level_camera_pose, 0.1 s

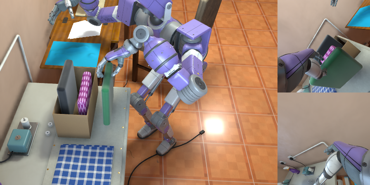R -344 833 1303, 1 35 -94, -97 24 8, 96, tips 15 -12 123, 21 106 124, 4 106 125, -13 107 122. L -75 885 963, -9 93 -36, 99 6 -10, 34, tips 18 -48 120, 22 -102 124, 4 -91 126, -13 -102 122. Camera 1140, 3 72 70, 100 -4 0
R414708576501535406403524508096t500500500i500500500m500500500r500500500 L481721491491593464599506490034t500500500i500500500m500500500r500500500

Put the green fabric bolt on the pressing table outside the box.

L481727491490593464599506490019t499494497m500506500
